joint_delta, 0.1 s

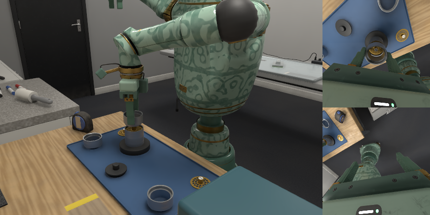R joints 137 48 -92 112 -103 135 -162, 353 -211 415, -1 0 -100, 0 -100 0, 110. L joints 102 47 -108 111 115 -90 61, 441 214 112, 0 1 -100, -50 -87 -1, 57. Torso joints 358. Base. Camera 670 907 426, -39 -84 -37, -91 42 0

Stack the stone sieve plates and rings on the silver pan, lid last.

L496500500498496502498490 B500500500
